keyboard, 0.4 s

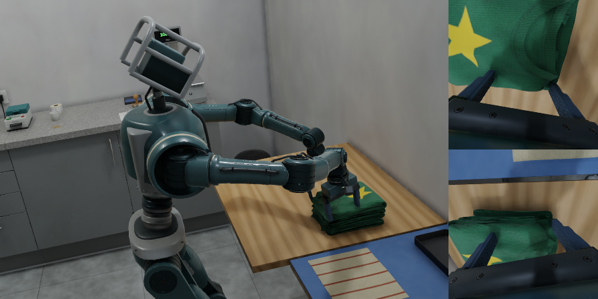R 299 882 1449, 14 98 11, -90 17 -39, 100. L 266 883 1587, 17 99 -4, -98 16 -7, 100. Base. Camera 970, -4 39 92, 99 11 0

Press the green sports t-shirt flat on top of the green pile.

R> r1 L> r1
